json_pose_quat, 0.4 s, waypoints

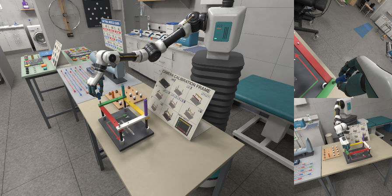R 548 -603 1003, -4 4 -100, 96 -26 -5, 7, tips 16 38 124, 23 62 124, 3 58 121, -10 40 67, -21 39 60. Base. Camera 1176 9 1466, -77 -37 -52, -41 91 -4
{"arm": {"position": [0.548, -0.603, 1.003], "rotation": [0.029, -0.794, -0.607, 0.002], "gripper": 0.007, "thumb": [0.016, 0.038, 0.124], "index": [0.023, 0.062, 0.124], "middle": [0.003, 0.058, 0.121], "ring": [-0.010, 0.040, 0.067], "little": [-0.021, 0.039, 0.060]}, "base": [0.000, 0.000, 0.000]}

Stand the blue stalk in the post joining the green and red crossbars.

{"arm": {"position": [0.548, -0.603, 0.997], "gripper": 0.000, "thumb": [0.016, 0.052, 0.119], "index": [0.021, 0.055, 0.122], "middle": [0.004, 0.052, 0.118]}}
